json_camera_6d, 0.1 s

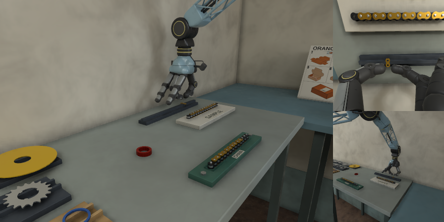R 71 -56 1022, 0 96 29, -68 22 -70, 12, tips 0 -19 158, 30 125 157, 0 17 160, -30 123 159. Camera 1159, 0 -95 -30
{"arm": {"position": [0.071, -0.056, 1.022], "rotation": [0.736, 0.201, -0.647, -0.677, 0.216, -0.703], "gripper": 0.012, "thumb": [0.000, -0.019, 0.158], "index": [0.030, 0.125, 0.157], "middle": [0.000, 0.017, 0.160], "ring": [-0.030, 0.123, 0.159]}}

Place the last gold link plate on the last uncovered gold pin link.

{"arm": {"position": [0.071, -0.055, 1.023], "rotation": [0.738, 0.201, -0.644, -0.675, 0.217, -0.705], "gripper": 0.012, "thumb": [0.000, -0.019, 0.158], "index": [0.030, 0.124, 0.158], "middle": [0.000, 0.017, 0.160], "ring": [-0.030, 0.125, 0.157]}}
